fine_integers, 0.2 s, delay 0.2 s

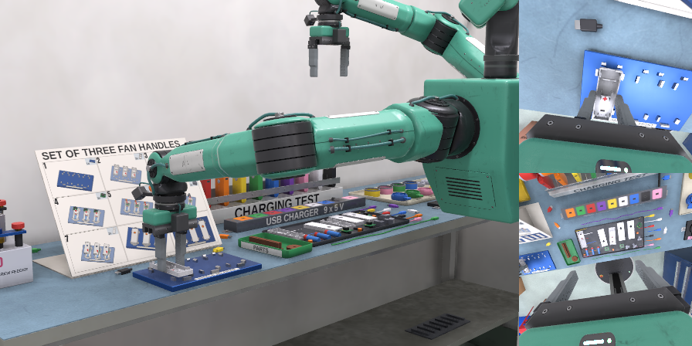R 536 36 1236, 0 0 -100, 0 -100 0, 110. L 446 631 837, 0 0 -100, 1 -100 0, 37. Base. Camera -766 1495 1255, 73 -67 -15, -68 -73 0
53582,3551,123555,31396,-6,-38,11000,44623,63091,83661,-31412,-114,44,3711,0,0,0

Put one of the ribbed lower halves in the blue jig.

53579,3573,123555,31397,-6,-19,11000,44674,63132,82838,-31401,-105,8,3321,6,5,0
